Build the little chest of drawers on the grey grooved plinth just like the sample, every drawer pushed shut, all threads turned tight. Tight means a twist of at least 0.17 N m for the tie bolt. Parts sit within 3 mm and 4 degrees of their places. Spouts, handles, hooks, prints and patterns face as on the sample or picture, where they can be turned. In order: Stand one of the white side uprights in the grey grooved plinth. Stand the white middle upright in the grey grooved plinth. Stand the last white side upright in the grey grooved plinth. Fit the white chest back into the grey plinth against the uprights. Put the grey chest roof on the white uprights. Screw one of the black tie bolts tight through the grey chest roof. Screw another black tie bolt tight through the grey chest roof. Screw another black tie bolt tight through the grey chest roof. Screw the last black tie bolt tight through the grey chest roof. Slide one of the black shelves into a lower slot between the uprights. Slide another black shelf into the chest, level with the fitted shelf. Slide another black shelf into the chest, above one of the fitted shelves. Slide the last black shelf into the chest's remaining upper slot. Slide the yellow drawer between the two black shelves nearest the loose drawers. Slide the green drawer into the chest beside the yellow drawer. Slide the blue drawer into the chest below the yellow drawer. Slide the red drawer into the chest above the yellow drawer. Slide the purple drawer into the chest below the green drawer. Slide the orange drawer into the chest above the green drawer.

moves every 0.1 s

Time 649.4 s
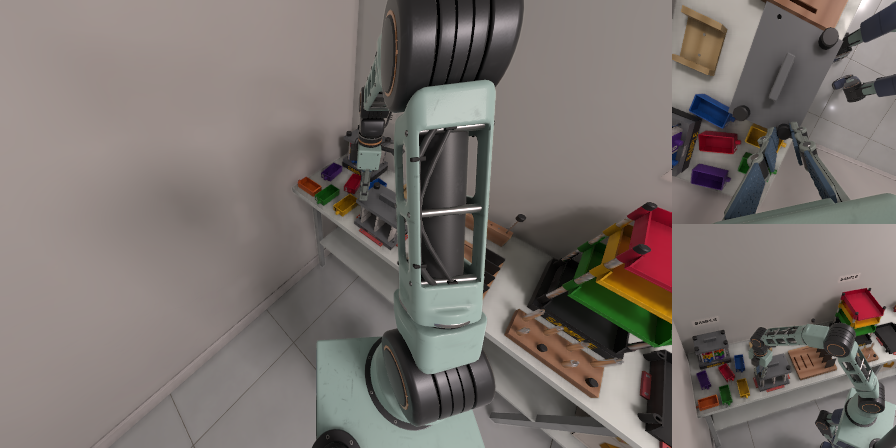C552 R521627387500600499481499402022e521513311

R499501500501561500500
R499501500501561500500
R499501500502561500500
R499501500502560500500e482502497
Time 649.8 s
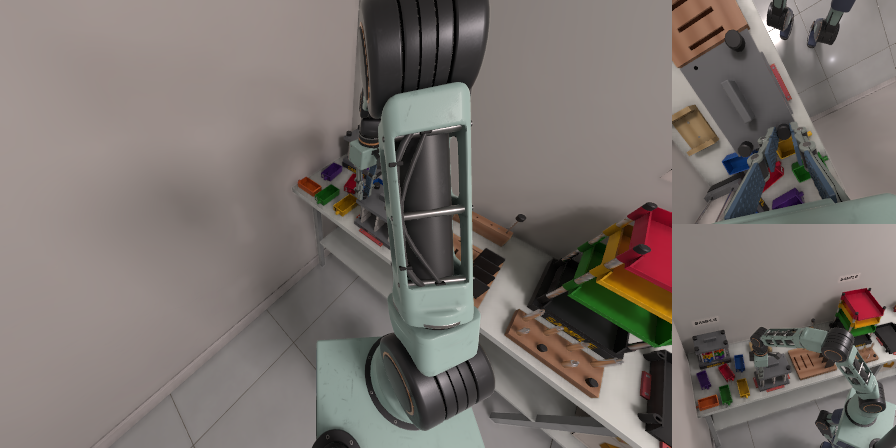C552 R521627387500600500411499454022e516513311

R499501500501560500500
R499501500501560500500
R498501500501561500500
R498501499500560500500
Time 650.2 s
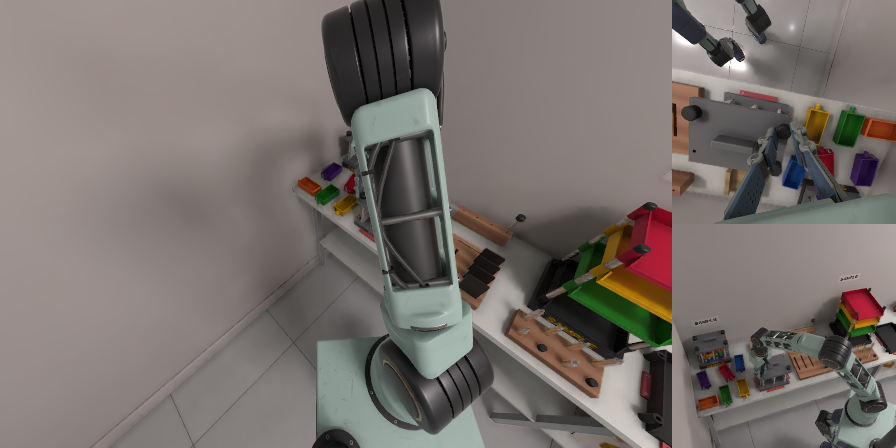C552 R522627387500600500408500540022e509515310

R498501499500560500500
R498501499500560501500e479508500
R498501499500560501500
R498501499501561500500
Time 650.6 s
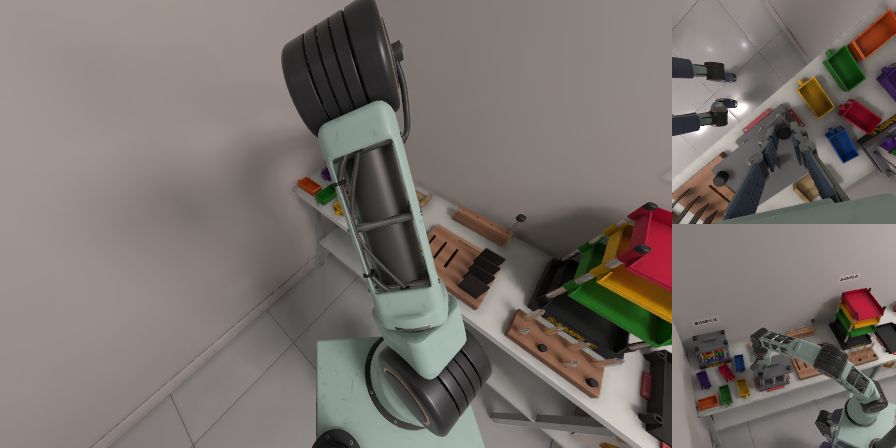C552 R522627387500600500474500596022e501518310

R498501499501560501500
R498500500501560501500
R498500500501560500500
R498500499501561500500e477513500
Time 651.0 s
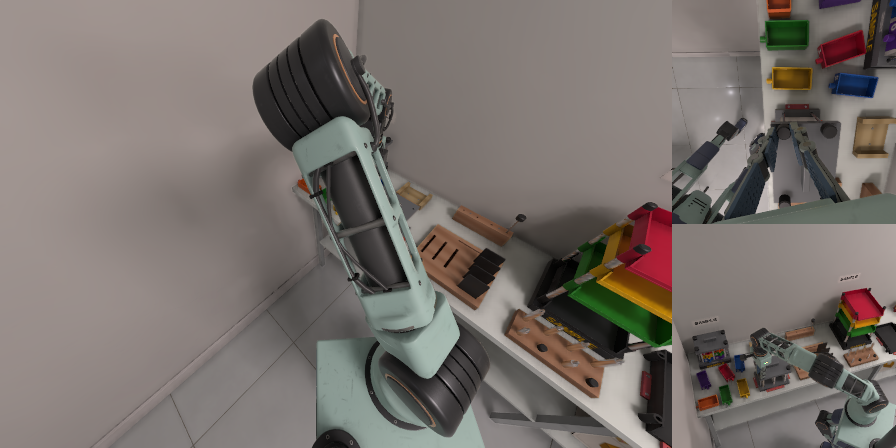C552 R522627386500600499559500581022e493522311

R498500499501560500500
R498500499501559500500
R498500500501559500500
R498500500501556500500
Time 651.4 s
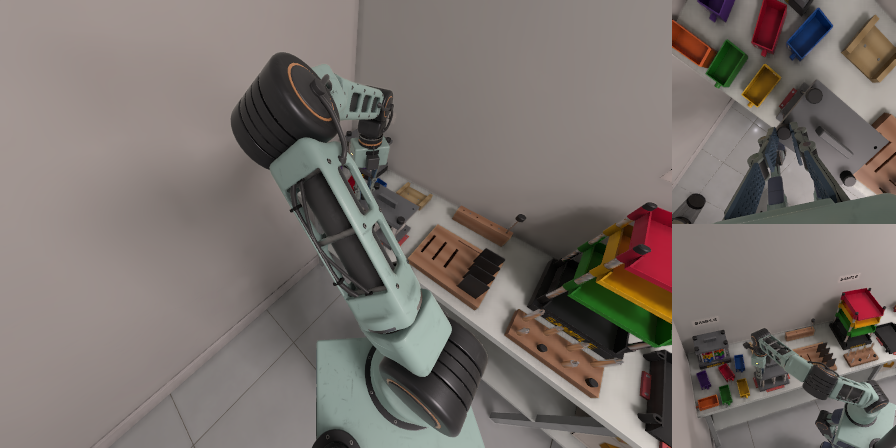C552 R522627386500600500600500506022e485528312

R498500500501535500500e486512500
R498500500500513500500
hold
hold
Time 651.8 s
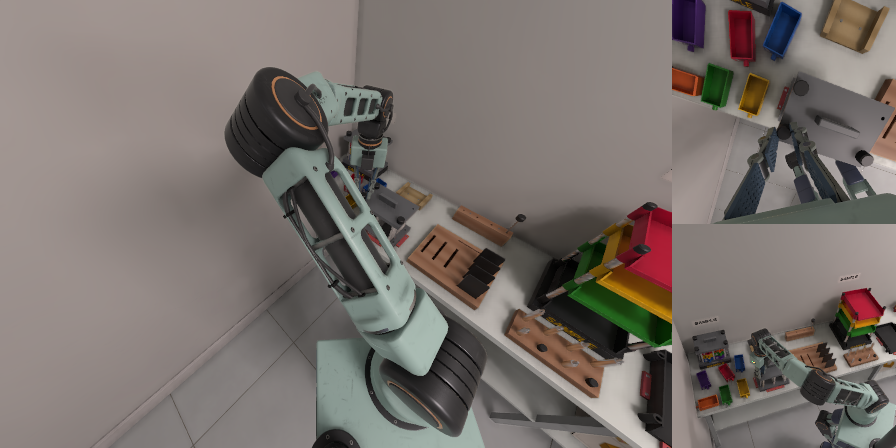C552 R522627387500600500599500484022e482531312

R498500500500482500510
R498500500500463500500
R499500500500450499500
R501499500500444499500
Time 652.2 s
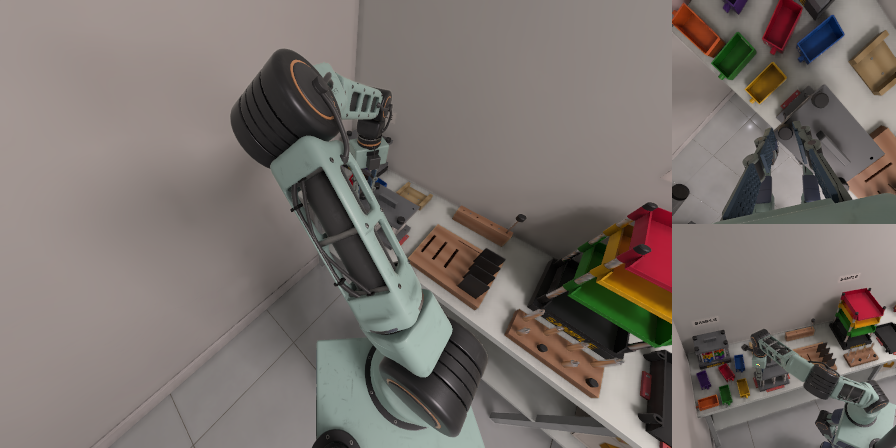C552 R521627386500600500592500540033e486527311

R501499500500441500500
R500500500500441500500e518487499
R500500500500440500500
R500500500499440499500
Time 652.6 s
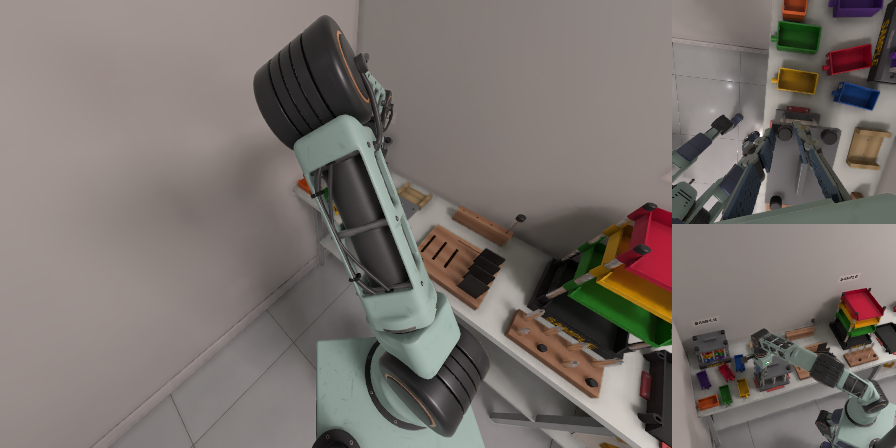C552 R521627386500600500527500596033e494521310

R501499500500440499500
R500500500500440500500
R500500500500440500500
R501500500499441499500e515494500
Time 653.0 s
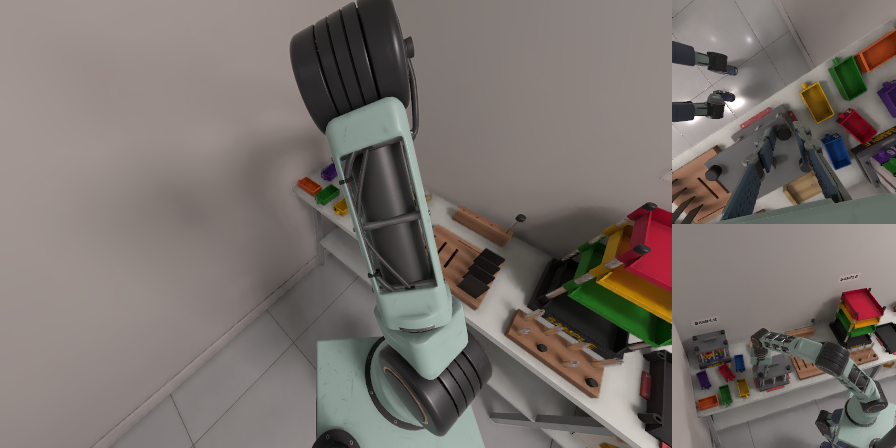C552 R521627386500600500442500581033e503517310

R501500500499441499500
R500500500500441500500
R500499500500440500500
R500500500500440500500
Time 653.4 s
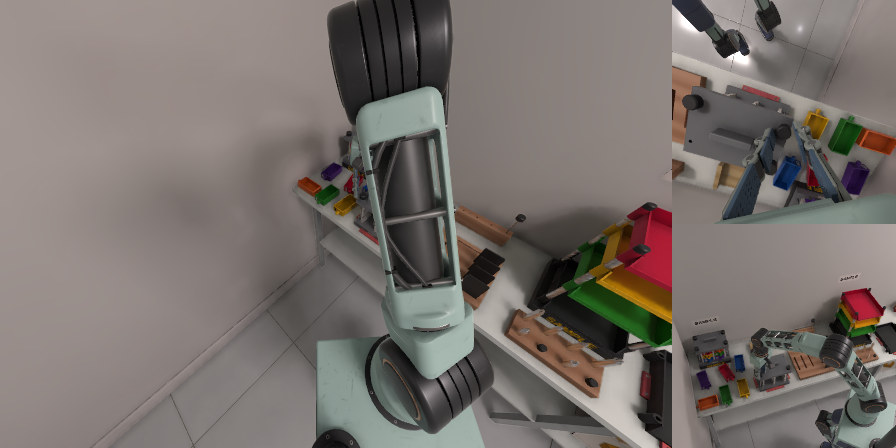C552 R521627386500600501400500506033e510514310

R500500500499441500500
R501500500499441499500e512498501
R500500500500441499500
R500500500500440500500
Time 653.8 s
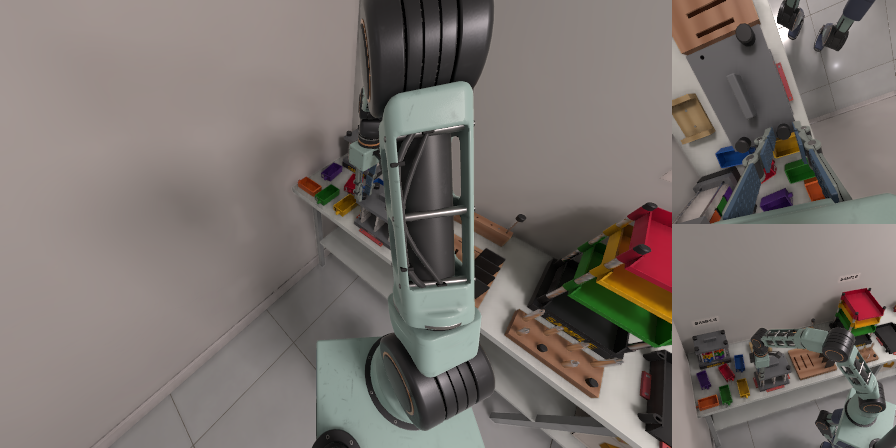C552 R521627386500600500432500427033e516513310

R501500500499440500500
R501500501499440499500
R499500500500440499500
R500500500500440500500
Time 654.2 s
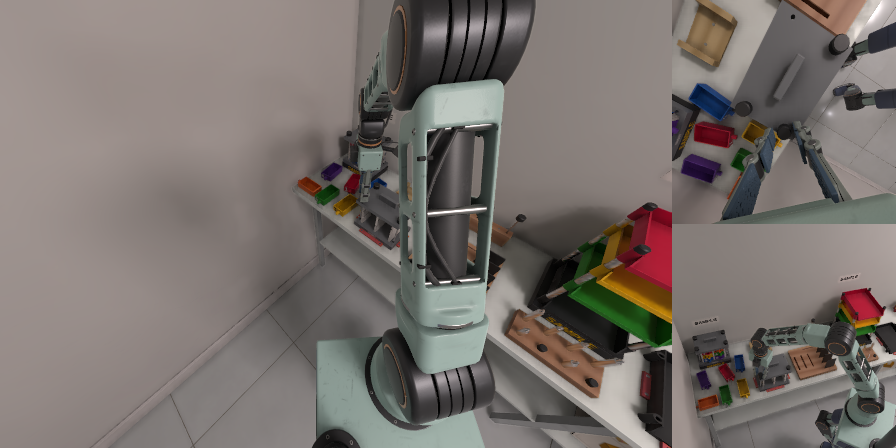C552 R521627386501600500515500401033e523512310

R501500500500440500500e511499500
R500500500499440500500
R499500500499441500500
R501500500500444500500
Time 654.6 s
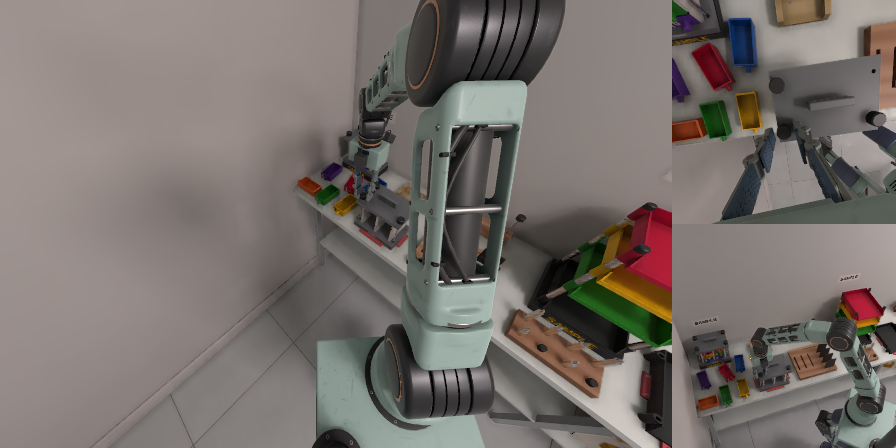C552 R521627386500600500586500449033e528512311

R501500500500465500500
R500500500500487500500
hold
R500500500
